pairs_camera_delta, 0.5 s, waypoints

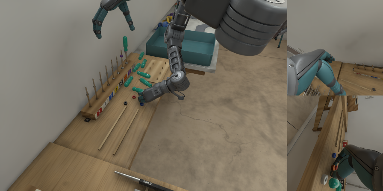R -4 13 992, -50 11 86, -76 42 -49, 10, tips 14 29 124, 15 64 126, 7 44 74, -10 40 66. L -93 -218 631, 0 76 65, 92 -25 30, 96, tips 15 12 123, 21 -106 124, 4 -106 125, -13 -107 122. Base. Camera 667, 0 -76 -65

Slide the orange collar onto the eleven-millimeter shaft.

R: position x=+0 y=+0 z=+0 grip=-10 thumb thumb_x=+1 thumb_y=+7 thumb_z=-2 index index_x=+2 index_y=-10 index_z=-2 middle middle_x=+0 middle_y=+0 middle_z=-3 ring ring_x=+0 ring_y=+0 ring_z=-3 | L: position x=+0 y=+0 z=+0 | base forward=+0 left=+0 turn_left=+0.0
